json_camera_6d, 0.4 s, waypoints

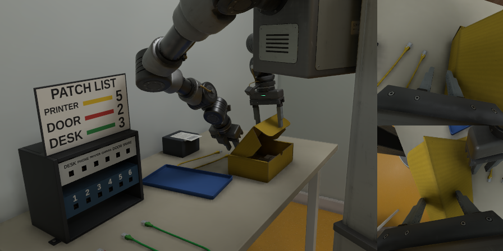R 288 -6 1218, 14 97 19, -79 -1 62, 74. L 171 85 1298, 38 65 66, 80 13 -59, 30. Base. Camera 501, -4 -96 -27
{"right": {"position": [0.288, -0.006, 1.218], "rotation": [-0.602, 0.237, -0.763, -0.786, -0.006, 0.618], "gripper": 0.074}, "left": {"position": [0.171, 0.085, 1.298], "rotation": [0.466, -0.749, 0.471, 0.798, 0.126, -0.589], "gripper": 0.030}, "base": [0.000, 0.000, 0.000]}

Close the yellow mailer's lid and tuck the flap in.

{"right": {"position": [0.295, 0.030, 1.223], "rotation": [-0.602, 0.235, -0.763, -0.798, -0.221, 0.561], "gripper": 0.074}, "left": {"position": [0.170, 0.085, 1.298], "rotation": [0.466, -0.749, 0.472, 0.799, 0.126, -0.589], "gripper": 0.030}, "base": [0.000, 0.000, 0.000]}
